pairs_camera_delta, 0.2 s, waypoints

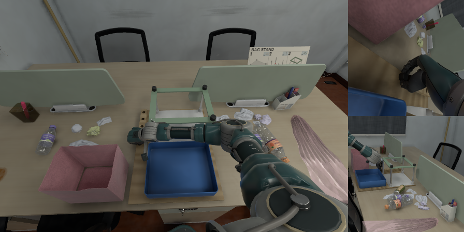R -188 140 798, 4 36 93, -99 -10 8, 21, tips 15 28 124, 24 63 126, 7 65 126, -10 41 66, -22 39 60. Base. Head -24 49. Camera 1471, 0 -65 -76

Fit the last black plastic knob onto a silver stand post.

position x=+1 y=+1 z=+0 rotation rx=+0.1 ry=+0.4 rz=+0.3 grip=-16 thumb thumb_x=+1 thumb_y=+5 thumb_z=-1 index index_x=-1 index_y=-2 index_z=-1 middle middle_x=+0 middle_y=-4 middle_z=-1 ring ring_x=+0 ring_y=+0 ring_z=-3 little little_x=+1 little_y=+1 little_z=-2 | base forward=+0 left=+1 turn_left=+0.0 | head pan=+0.5 tilt=+0.1
